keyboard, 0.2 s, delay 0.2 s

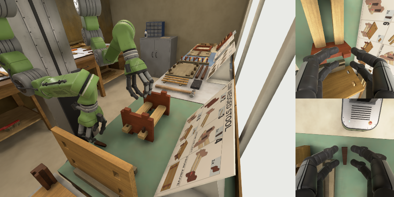R -250 423 410, -16 99 7, 39 -1 92, 26, tips 19 -21 147, 18 21 146, -18 21 146, -18 -21 146. L -32 277 488, 24 92 -32, 81 -37 -44, 26, tips 18 21 146, 18 -21 146, -18 -21 147, -18 21 147. Base. Camera 485, -2 52 85, 100 4 0

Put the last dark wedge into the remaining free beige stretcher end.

R> a2 f18 w2
